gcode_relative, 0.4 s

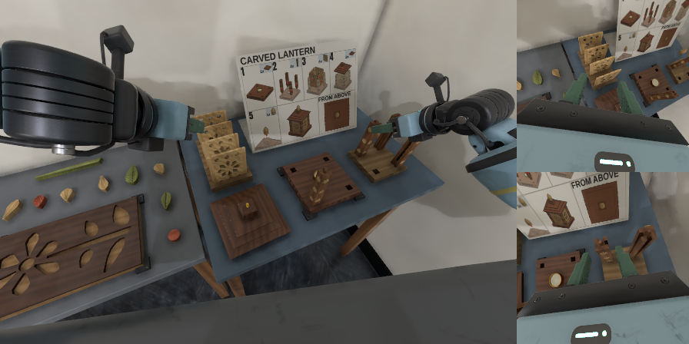R 585 -411 157, 67 19 -71, 26 -96 -1, 45. L 488 91 296, 68 -21 -70, -31 -95 -1, 55. Base. Head -7 52. Camera 167 -9 549, 61 -7 -79, -12 -99 0

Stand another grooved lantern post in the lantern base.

T1 G91 G1 X19.4 Y6.1 Z-18.6 A0.0 B0.0 C0.3 S43.6
